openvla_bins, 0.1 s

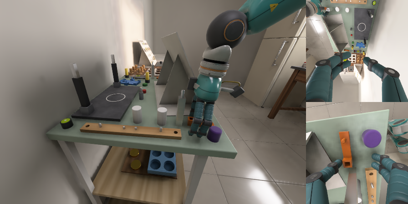R 125 61 341, -11 88 47, -20 45 -87, 69, tips 0 -44 145, 12 42 146, -12 43 146. L -143 -425 179, 5 60 80, -99 -6 11, 28, tips 0 23 145, 12 -22 147, -12 -22 147. Base. Head -18 28. Camera 241, 0 -88 -47

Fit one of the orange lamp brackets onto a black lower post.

128 129 128 128 128 128 140 128 128 128 128 128 128 128 128 128 128 128 128 128 128 128 56 128 128 128 128 128 128 128 128 128 128 128 128 128 128
